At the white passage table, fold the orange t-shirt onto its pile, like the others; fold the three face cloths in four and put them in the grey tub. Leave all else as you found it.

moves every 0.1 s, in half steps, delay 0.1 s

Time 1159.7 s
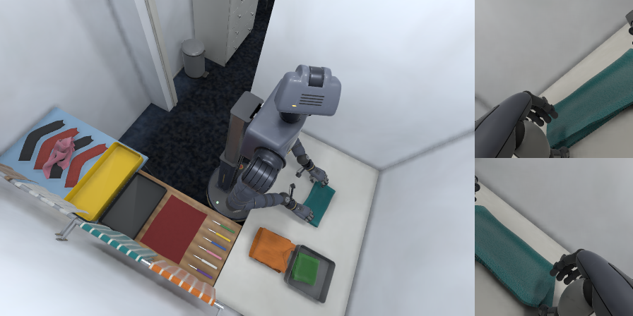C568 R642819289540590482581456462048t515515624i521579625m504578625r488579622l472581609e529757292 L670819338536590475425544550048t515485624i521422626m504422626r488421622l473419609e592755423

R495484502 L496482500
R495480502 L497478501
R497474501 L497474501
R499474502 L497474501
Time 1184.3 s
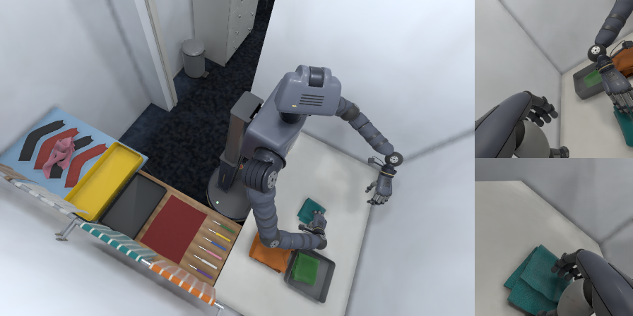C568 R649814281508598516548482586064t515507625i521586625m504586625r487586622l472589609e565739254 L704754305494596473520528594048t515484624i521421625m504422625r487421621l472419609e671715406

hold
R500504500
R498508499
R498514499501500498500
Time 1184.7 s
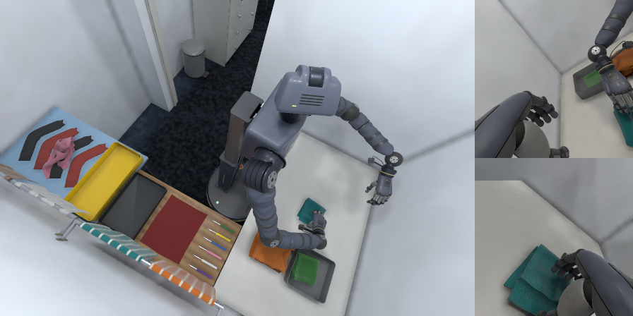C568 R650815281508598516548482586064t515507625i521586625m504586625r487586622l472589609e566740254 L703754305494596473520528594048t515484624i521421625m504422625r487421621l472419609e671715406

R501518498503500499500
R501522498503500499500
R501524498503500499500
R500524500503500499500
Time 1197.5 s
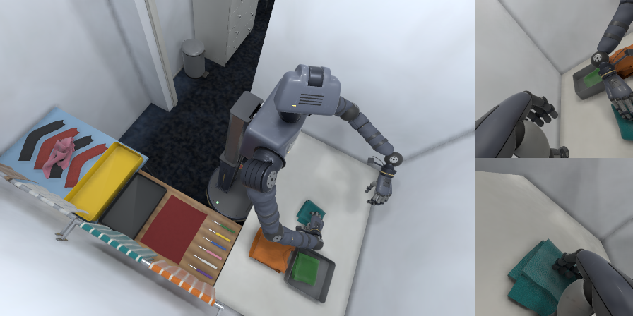C568 R650823280510598516548481586079t516498624i521592625m504593625r487592621l473594607e570742260 L703754305494596473520528594048t515484624i521421625m504422625r487421621l472419609e671715406

R501510509505500498500t499508501i500495500m500495500r500495500l500496501
R501510509507500498500i500495500m500495500r500495500l500496501
R499510508508498496500i500495500m500495500r500495500l500494500
R500510506508498496500i500495500m500495500r500495500l500494500
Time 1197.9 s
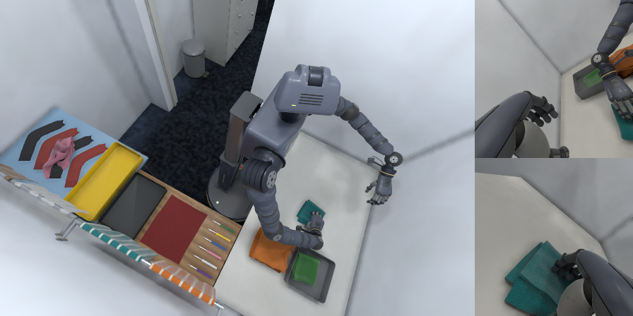C568 R651823281510598519548479585073t515499624i521587625m504587625r487586621l473589609e570742261 L703754305494596473520528594048t515484624i521421625m504422625r487421621l472419609e671715406

R499512508508500496500i500495500m500495500r500495500l500494500
R499512508508500496500t500502500i500495500m500495500r500495500l499494500
R499512508508500496500i500495500m500495500r500495500l499494500
R499512508508500496500i500495500m500495500r500495500l500494500
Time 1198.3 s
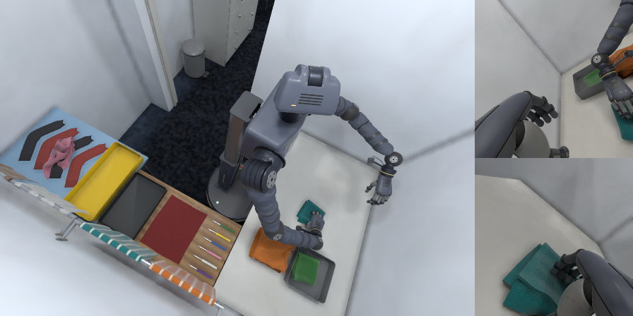C568 R651822282512597521547476585066t515500624i521580625m504581625r487580621l473580609e571742261 L703754305494596473520528594048t515484624i521421625m504422625r487421621l472419609e671715406

R499514508508500495500i500495500m500495500r500495500l500494500
R498514510510500495500i500495500m500495500r500495500l500494500
R498516512510498495500i500495500m500495500r500495500l500495500
R500516513510498495500t499503500i500495500m500495500r500495500l500495500
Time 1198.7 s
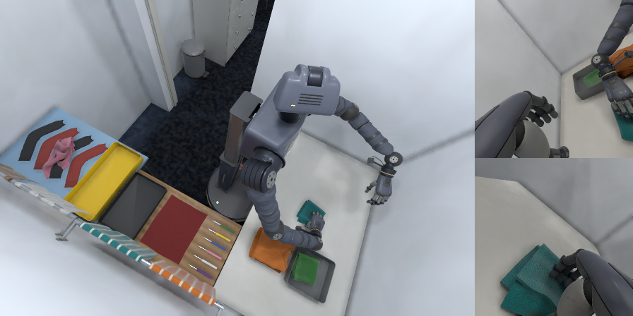C568 R652822283513596523547473584062t516498624i521574625m504575625r487574622l472572609e571742262 L703754305494596473520528594048t515484624i521421625m504422625r487421621l472419609e671715406

R500518513513500494500i500495500m500495500r500495500l500495500
R499518515515500493500t499503501i500495500m500495500r500495500l500495500
R496520516515500493500i500495500m500495500r500495500l500495500
R496522516515498493500t498504501i500495500m500495500r500495500l500495500
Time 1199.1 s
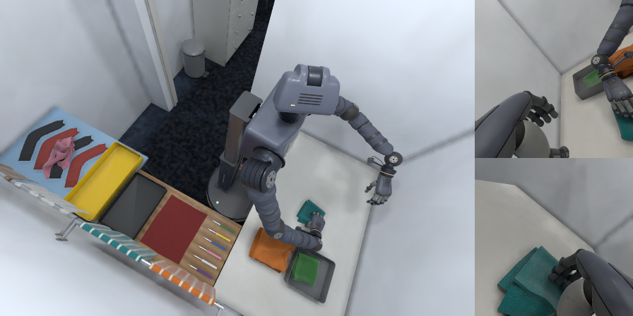C568 R652821283515595527547469583060t517493624i521568625m504568625r488567622l473566609e573742263 L703754305494596473520528594048t515484624i521421625m504422625r487421621l472419609e671715406

R495524513516498491500t498504501i500495500m500495500r500495500l500495500
R496526511519500490500t498505501i500495500m500495500r500495500l500496500
R494528511521500491500t497506502i500495500m500495500r500495500l500496500
R491530512521498491500t496507502i500494500m500495500r500495500l500495500
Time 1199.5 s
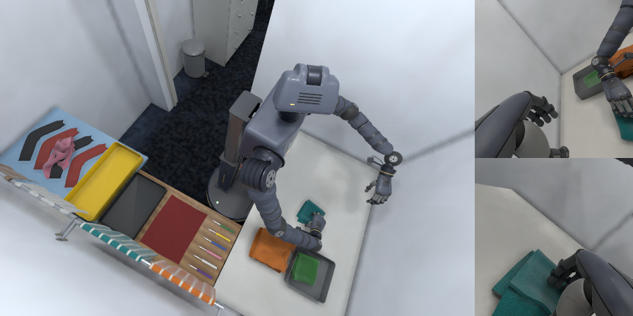C568 R654820284518593531546464581060t519487622i521561626m504562625r487561622l473560609e575742265 L703754306494596473520528594048t515484624i521421625m504422625r487421621l472419609e671715406

R489532513519498490500t496508502i500494500m500495500r500495500
R487532512t494506502i500494500m500495500r500495500l500495500
R507508492502500501500t493501501i500494500m500495500r500495500l500495500
Ri500494500m500495500r500495500l500495500
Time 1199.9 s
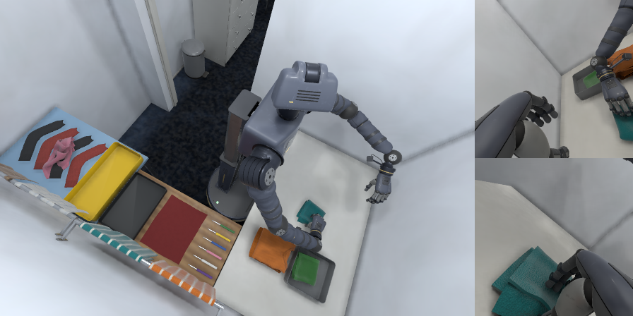C568 R654821283517595527548468582046t522494625i521554626m504556626r487554622l472554609e576741265 L702753307495596472520528594048t515484624i521421625m504422625r487421621l472419609e671715406

R513502500i500493499m500495500r500495500l500495500
Rm500495500r500495500l500497500
Rt495501500i500499500
Rt497513503i499495498m500498498
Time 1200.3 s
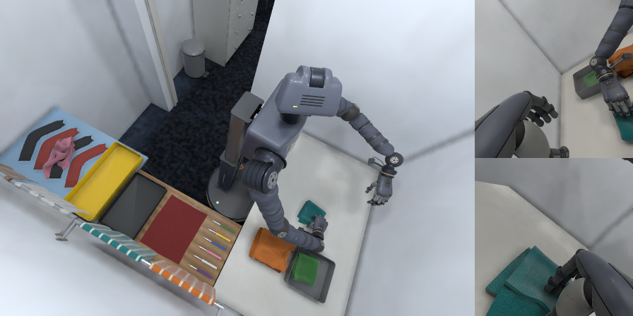C568 R656821283517594530548465581046t517487623i521547624m504549626r487548622l472549609e576741265 L704754305494596473520528594048t515484624i521421625m504422625r487421621l472419609e671715406

Rt500536505i498485493m500492495
Rt502554501i497477487m501488493
Rt502548497
R496502500500500500500t502535494m501493497
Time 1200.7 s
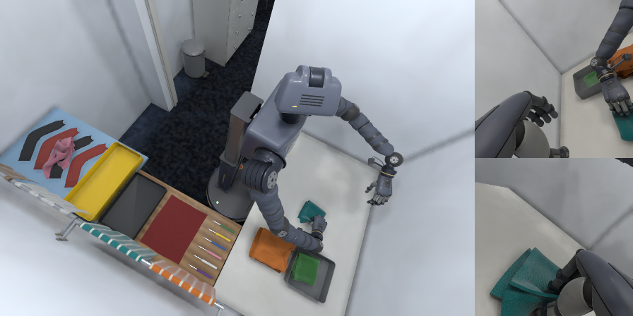C568 R656821283518593532547463580009t516515628i520538621m505541621r487547622l472549609e577741265 L704754305494596473520527594048t515484624i521421625m504422625r487421621l472419609e671715406

hold
Rt504548477
hold
R501502498
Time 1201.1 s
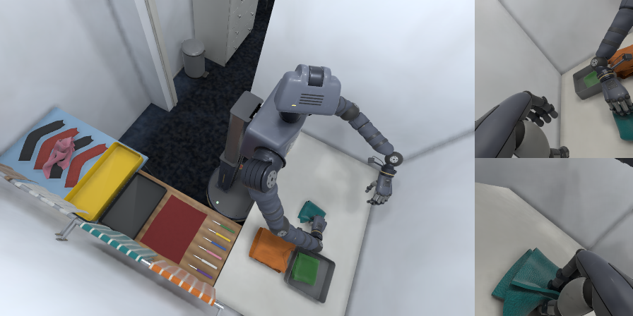C568 R655821283518593532547464580006t516519626i520540622m505540622r487547622l472549609e577741265 L703754305494596473520528594048t515484624i521421625m504422625r487421621l472419609e671715406

Rt504545480
Rt504543481
hold
hold
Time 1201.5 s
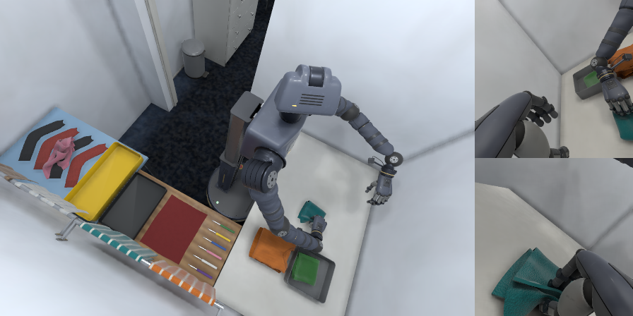C568 R655821283518593532547463580005t516520624i520541622m505541621r487547622l472549609e577741266 L703754305494596473520528594048t515484624i521421625m504422625r487421621l472419609e671715406

hold
hold
R498496499t503541483i498486491m500496498r500502500l499502501
R496490499t501525494i500506502m499515504r498517503l496513503
R494488498t499495500i501538506m499533505r497535502l498531502
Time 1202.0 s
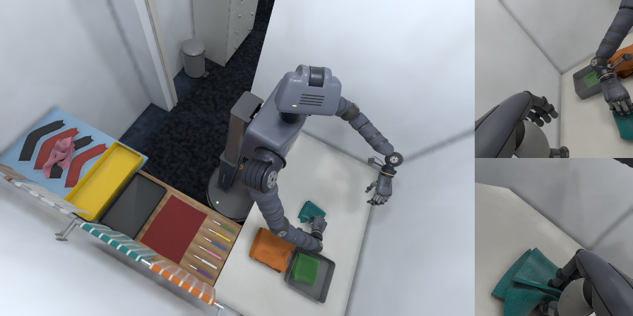C568 R656821283518593532547463580005t516520624i520541622m505541622r487547622l472549609e576741265 L704754305494596473520528594048t515484624i521421625m504422625r487421621l472419609e671715406

R495488496t499480500i501545503m499542503r500539499l501538498
R494490493t499472500i500536499m499532500l503528496
R494494493497500501500t499482500i500520497m500519499r502514498l502514496
R493496495495498502500t500495500i500508499m500509499r501505499l501506498
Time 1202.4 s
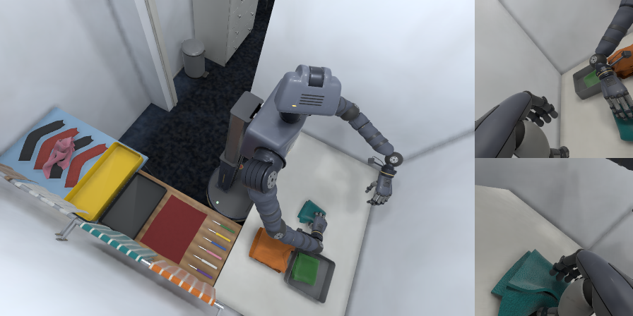C568 R654818282518593531547464580063t515506625i521585627m504583626r486588622l471588610e573742263 L703754305494596473520528594048t515484624i521421625m504422625r487421621l472419609e671715406

R491498495495498502500
R490500492t500501500
R490500492497498501500i500499500
R492500493495498502500
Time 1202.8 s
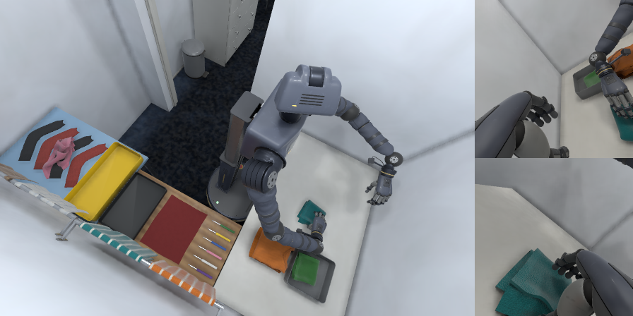C568 R652818281517594529547467582077t515501625i521593626m504592625r487593622l472594608e570742261 L703754305494596473520528594048t515484624i521421625m504422625r487421621l472419609e671715406

R493502495495500502500
R493504495495500502500
R493502495
R494500498497498501500
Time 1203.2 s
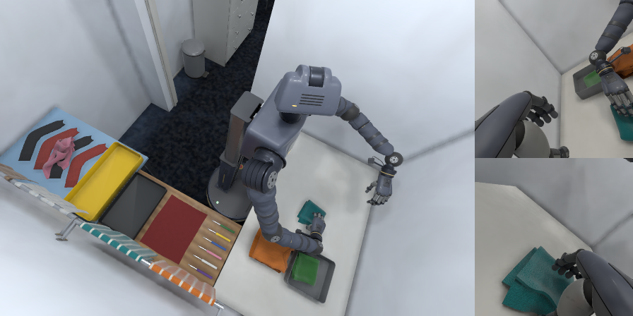C568 R651818279515596525547471584076t515501624i521592626m504592625r487593621l472594607e568742260 L704754305494596473520528594048t515484624i521421625m504422625r487421621l472419609e671715406

R496502499
R499502497500500500500
hold
hold
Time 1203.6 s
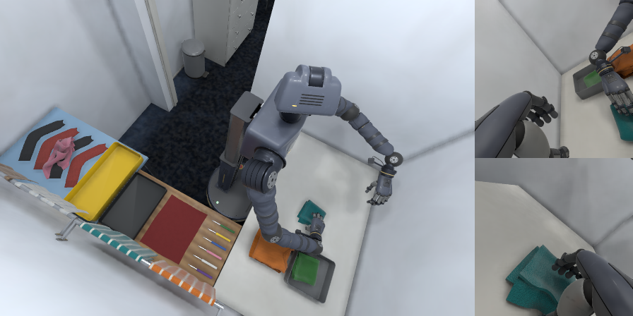C568 R650819278514596524546472584076t515501624i521592626m504592625r487593621l472594607e568742259 L703754305494596473520528594048t515484624i521421625m504422625r487421621l472419609e671715406

R499500502
R499504502497500501500
R501506503
R502508505497500503500
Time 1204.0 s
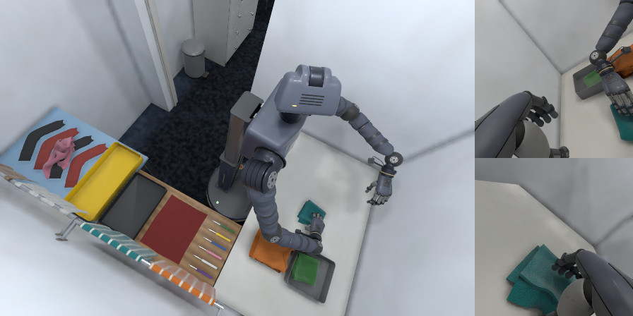C568 R650819279514596523547473584076t515501624i521592626m504592625r487593621l472594607e568742259 L703754305494596473520528594048t515484624i521421625m504422625r487421621l472419609e671715406

R502512505494500504500
R502512505494500504500
R502510505495500502500
R500510504495500502500
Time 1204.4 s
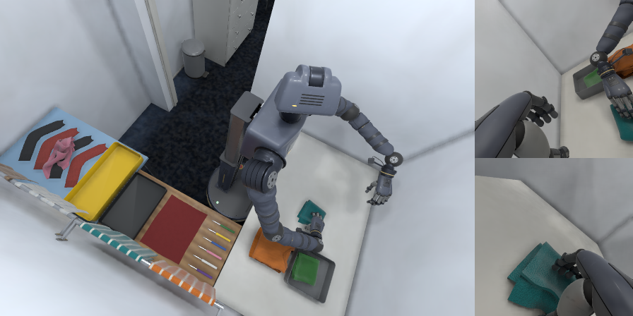C568 R650822280511597520547477585076t515501624i521592626m504592625r487593621l472594607e570742260 L704754305494596473520528594048t515484624i521421625m504422625r487421621l472419609e671715406

R499508504
R499506502497500501500
R499506502
hold
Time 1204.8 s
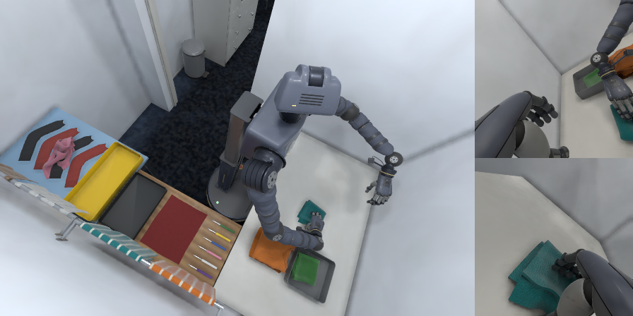C568 R650823280510598517547480586076t515501624i521592626m504592625r487593621l472594607e570742261 L703754305494596473520528594048t515484624i521421625m504422625r487421621l472419609e671715406

Rt500501500
hold
Rt500505500i500497500m500496500r500496500l500496501
R499504502503500499500t500513500i500489500m500488500r500488500l500488502
R500504504504500500500i500489500m500488500r500488500l500488501
R502504507505500498500t500512500i500489500m500489500r500489500l500491500
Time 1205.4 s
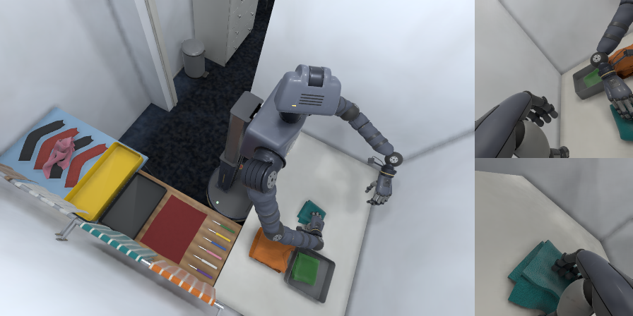C568 R651823280510598517547480586069t515504624i521588626m504587625r487588622l472588610e571742261 L703754305494596473520528594048t515484624i521421625m504422625r487421621l472419609e671715406

R502502507505500498500t500504500i500495500m500495500r500495500l500498499
R502502505505500498500t500503500i500495500m500496500r500497500l500499500
R502502505505500498500t500503500
R502504507505500498500t500508499i500495499m500498499r500495500l500494500
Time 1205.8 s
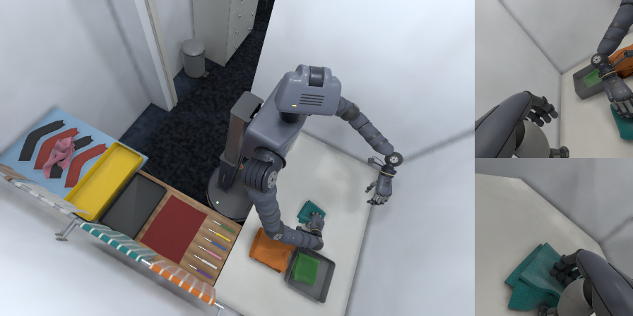C568 R651823281511597520547477585050t515513624i521578626m504578625r487578622l473580609e572742262 L703754305494596473520528594048t515484624i521421625m504422625r487421621l472419609e671715406

R502504507505500498500t502525495i499487497m500493498r500494500l500493500
R502502505505500498500t503534491i499482496m500490498r500494500l500494500
R502500505506500496500t502521495i500487498r500494500l500495500
R500500504506500496500t500503500i500494500m500494500r500493500l500494500
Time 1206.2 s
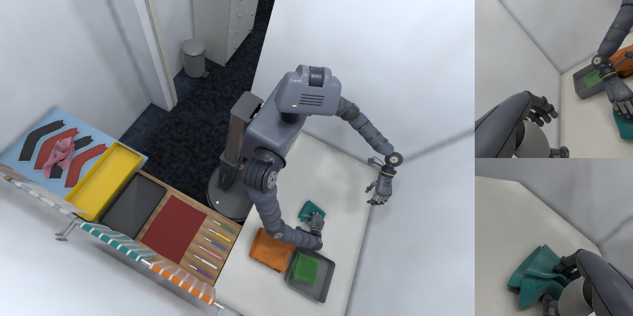C568 R652823283513596524547473584018t517535620i520566623m504571624r487572622l473573609e573742264 L704754305494596473520528594048t515484624i521421625m504422625r487421621l472419609e671715406

R501502503t499497502i500496500r500493500l500493500
R501502503503500499500t499496502i500497500m500497501r500494500l500494500
Rt499496501r500495500l500496500
Rt499497501l500497500
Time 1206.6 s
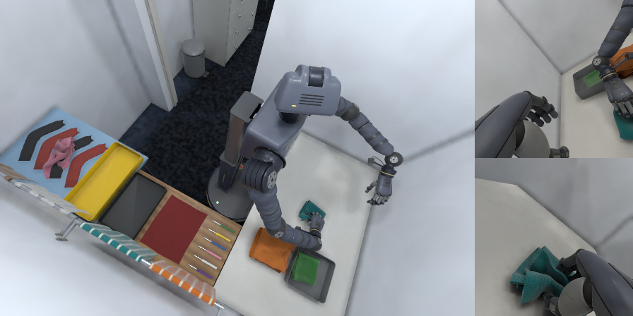C568 R652823284515595527546469583016t516534622i521564624m504566624r487564622l473565609e574743265 L703754305494596473520528594048t515484624i521421625m504422625r487421621l472419609e671715406

Rt499497501i500499500m500499500r500497500l500498500
Rt499498501i500500501
Rt499498501l500499500
Rm500499500r500498499l500499500
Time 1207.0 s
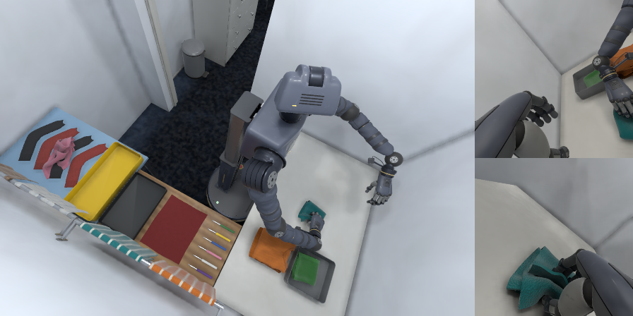C568 R652823284515595527546469583020t516529624i521563625m504565625r487561622l473562609e574743265 L703754305494596473520528594048t515484624i521421625m504422625r487421621l472419609e671715406

Rr500497499l500498500
Rt500501500m500498500
Rt500504499i500499500
R500502500505500498500t501518495i500492498m500494499
R500502500510500495500t503533487i500483494m500490497
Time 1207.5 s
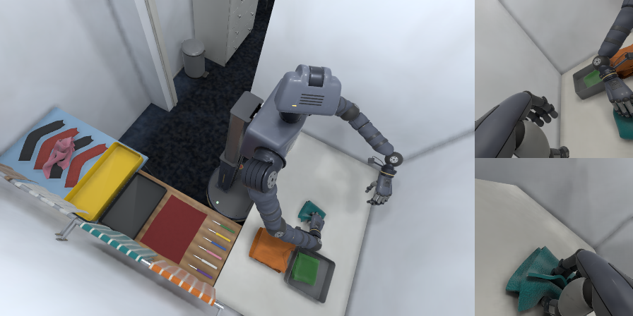C568 R652823284515595528546468583019t515529624i521562625m504564625r487559622l473560609e574743265 L703754305494596473520528594048t515484624i521421625m504422625r487421621l472419609e671715406

R501502503511500493500t506541478i499477490m501487495r500498500l500499500
R501502503511500493500i499477490m501487495r500497500l500498500
R501502503508500496500t506536479l500498500
Ri504476490m500487495r501497500l500498500
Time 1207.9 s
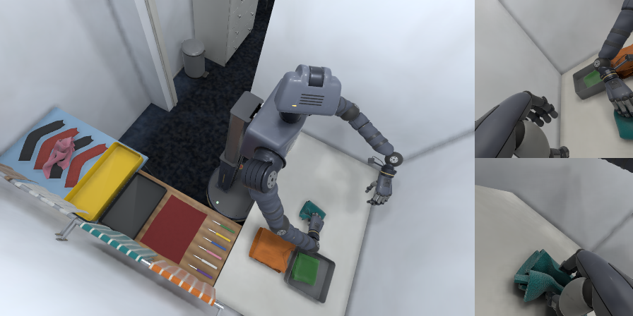C568 R653823284520591535544460580007t513538622i516560624m504560625r487558622l473559609e577742267 L703754305494596473520528594048t515484624i521421625m504422625r487421621l472419609e671715406

Rt508536479r501496500l500498500
Rt508537479i504475490m501486495l500498500
Rm501486494r500496499l500498500
Rt507538478i503474489r500496499l500498500
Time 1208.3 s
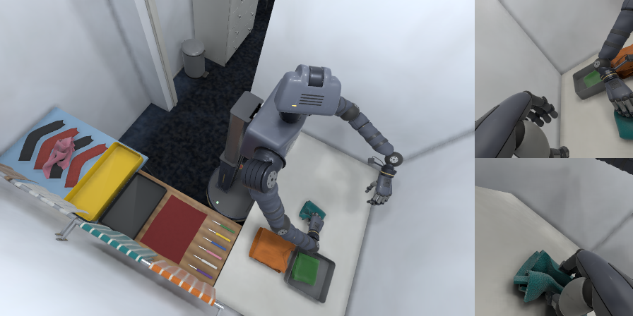C568 R653823285520591536544459580007t514537622i518560625m505559625r487556623l473556609e578742268 L703754305494596473520528594048t515484624i521421625m504422625r487421621l472419609e671715406

Rt506539477i501473488m500485493r500495499l500498500
Rr501492497
hold
Rr501492497l500499500
Rt506540477r501493497
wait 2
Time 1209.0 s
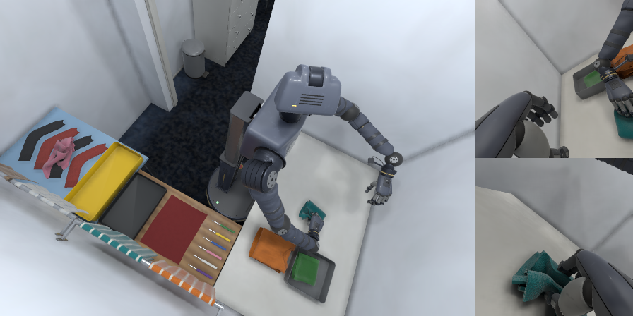C568 R653823285520591536544459580007t515537623i519559625m504558625r487553622l473554609e578742268 L703754305494596473520528594048t515484624i521421625m504422625r487421621l472419609e671715406

R500498500i500473488
R500494500
R502488501m501485493
R502480501t506541476i499472487l499499500
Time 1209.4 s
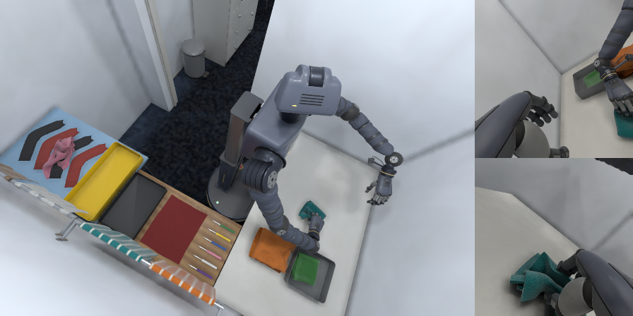C568 R653822285519591536544459580007t516537623i521559626m504558625r487553621l473553609e577742267 L704754305494596473520528594048t515484624i521421625m504422625r487421621l472419609e671715406

R501476503497502501500
R500474504e470500478
R503470510495502502500i499472487m499485493l500499500
R503470510495502502500
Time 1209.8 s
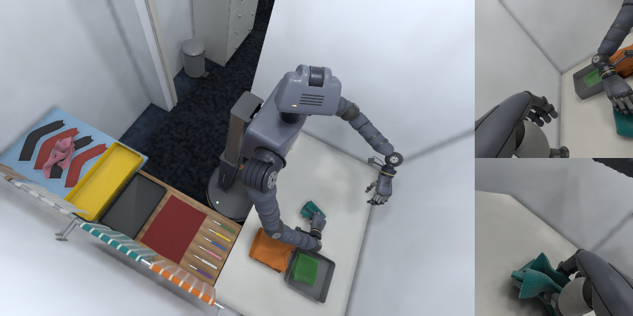C568 R653817286519592534545461580006t516537623i520559626m505557625r487552621l472553609e571743263 L703754305494596473520528594048t515484624i521421625m504422625r487421621l472419609e671715406

R503476510497502503500t506542476
R501480509497502503500m502485493l500499500
R502482507t506543475i498472486
R500488504497500501500m502484492
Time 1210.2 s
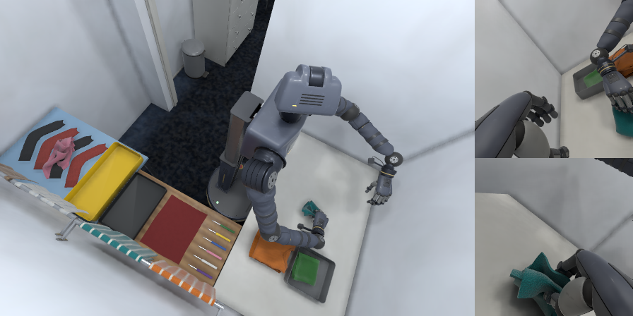C568 R654812288518594531547465581006t516537623i521558626m504557626r487551621l472551609e567743260 L704754305494596473520528594048t515484624i521421625m504422625r487421621l472419609e671715406

R501494503
hold
hold
hold
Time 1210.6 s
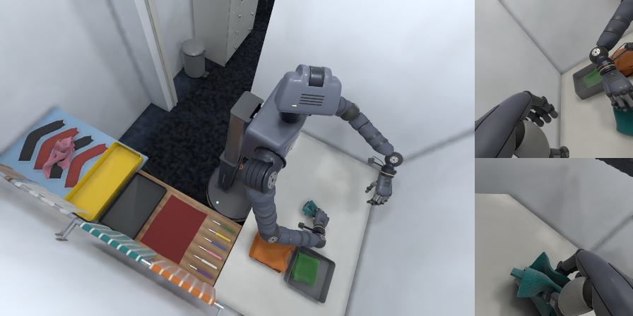C568 R654811288517594530547466581006t517537623i522558626m508557626r487551621l472551609e566742259 L704754305494596473520528594048t515484624i521421625m504422625r487421621l472419609e671715406

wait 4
R497488501
R493472502497502501500
R490456503497502503500
R490442505495502502500
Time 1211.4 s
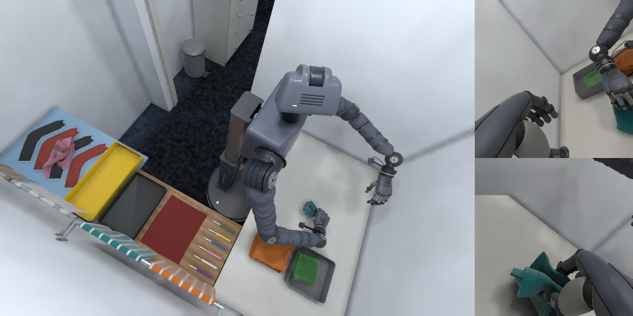C568 R653808288517594529547466581006t517537623i522558626m508557626r487551621l472551609e564742257 L704754305494596473520528594048t515484624i521421625m504422625r487421621l472419609e671715406

R494428504494504504500
R496422505493504506500
R497428501494510504500
R497442497494518504500
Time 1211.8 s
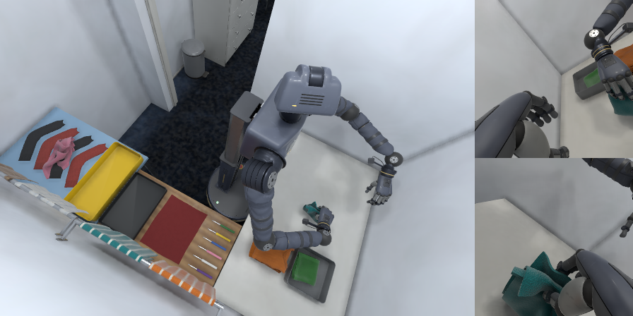C568 R652793289515596524550472582006t517536623i522558626m508557626r487551621l472551609e559738250 L703754305494596473520528594048t515484624i521421625m504422625r487421621l472419609e671715406

R497456484497524503500e474480471
R495466473499528502500
R493470461499530502500
R492472452499532502500
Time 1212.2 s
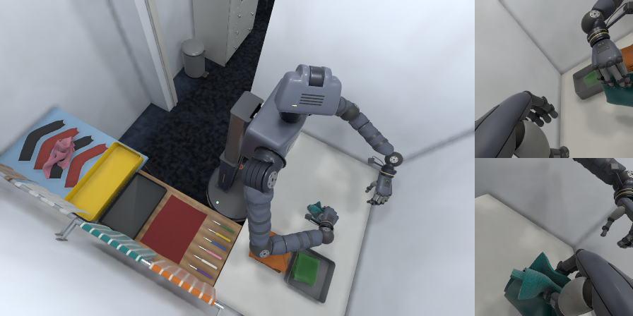C568 R651782286516597519564475573006t517536623i522558626m508557626r487551621l472551609e553734244 L703754305494596473520528594048t515484624i521421625m504422625r487421621l472419609e671715406

R490474445499532502500
R489474438499532502500
R491476433499532502500
R491480431499532502500
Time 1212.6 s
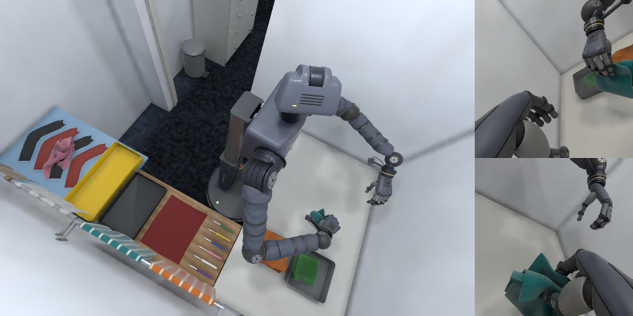C568 R649776273519597514580476555006t516536623i522558626m508557626r487551621l472551609e544730239 L703754305494596473520528594048t515484624i521421625m504422625r487421621l472419609e671715406

R491484431499530502500m497484492
R493486431499530504500
R495490434497532501500
R495496438498532499500
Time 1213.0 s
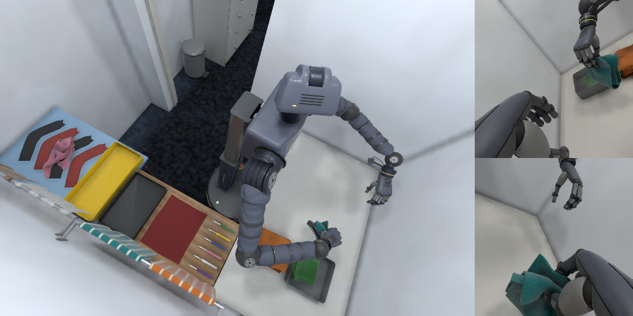C568 R648772258520598509591478535006t515536623i521558626m507557626r487551621l472551609e538726236 L703754305494596473520528594048t515484624i521421625m504422625r487421621l472419609e671715406

R496500435498532499500
R498502429499532497500
R498506425500532496500
R499506421500530496500
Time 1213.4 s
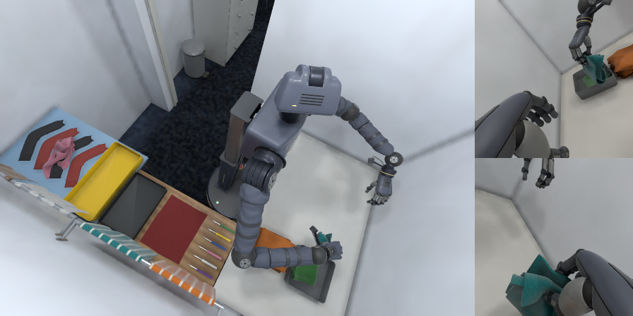C568 R647772243523597503597477512006t514536623i521557626m507558626r487551621l472551609e534726236 L703754305494596473520528594048t515484624i521421625m504422625r487421621l472419609e671715406

R502506420500530496500
R501508422500532496500
R504510427498532495500
R506510432497532497500
